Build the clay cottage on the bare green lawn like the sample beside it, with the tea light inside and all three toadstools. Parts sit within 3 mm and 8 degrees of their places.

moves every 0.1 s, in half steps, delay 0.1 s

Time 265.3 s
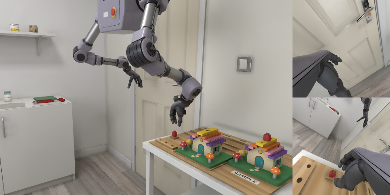C510 R537584528501600500457500590032t515523625i523570625m505571625r489540566l473538559e492499465 L477559684499600501419500441096t515512623i526395624m505394625r484394622l460398603e389498626

R494522508498482501500
R499510498498496501500
hold
hold
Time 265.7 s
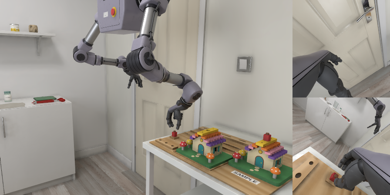C510 R535589530500600500441500581032t515523625i523570625m505571625r489540566l473538559e492505474 L477559684499600500419500441096t515512623i526395624m505394625r484394622l460398603e389497626

hold
R500500500
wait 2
R500508500
R500516500500500503500
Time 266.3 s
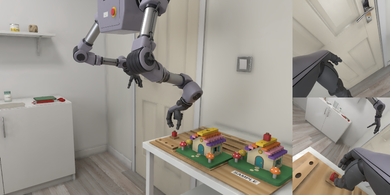C510 R535589530500600500442500581032t515523625i523570625m505571625r489540566l473538559e492505475 L477559684499600500419500441096t515512623i526395624m505394625r484394622l460398603e389497627

R500528500
R502534499
R500534500
R500526500
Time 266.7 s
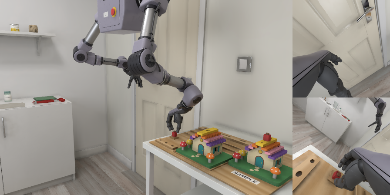C510 R535595530499600500442500581032t515523625i523570625m505571625r489540566l473538559e493507478 L477559684499600500419500441096t515512623i526395624m505394625r484394622l460398603e389497626

R500516500
R500508500
R500506500
hold
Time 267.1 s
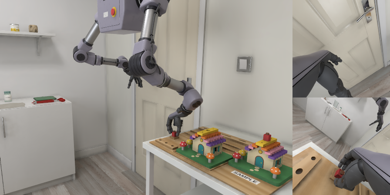C510 R535598530499600499442500581032t515523625i523570625m505571625r489540566l473538559e493508480 L477559684499600500419500441096t515512623i526395624m505394625r484394622l460398603e389497626

hold
hold
Rt500505499i500497500m500497500
Rt500508499i499494500m500494500
Rt500510500i499491500m500491500
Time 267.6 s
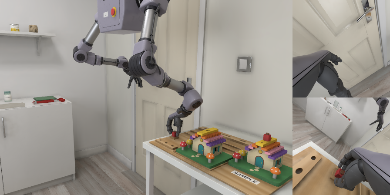C510 R535599530499600499442500581028t515526624i522569625m505569625r489540566l473538559e493508480 L477559684499600500419500441096t515512623i526395624m505394625r484394622l460398603e389497626

Rt500509500i499490500m500490500
Rt500501499i500499499m500499499
Rt501507497i500499498m500499498r500500498l500500498
Rt502513495i500497498m500498497r500500497
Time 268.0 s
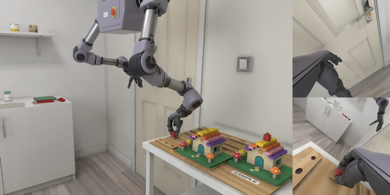C510 R535599530499600499442500581017t515531624i522563625m505563625r489540565l473538559e493508480 L477559684499600500419500441096t515512623i526395624m505394625r484394622l460398603e389497627

Rm500496498r500500497l500500497
Rt501511497i499494498m500494498r500500497
Ri499493498r500500497l500500498
Rr500500497l500500498
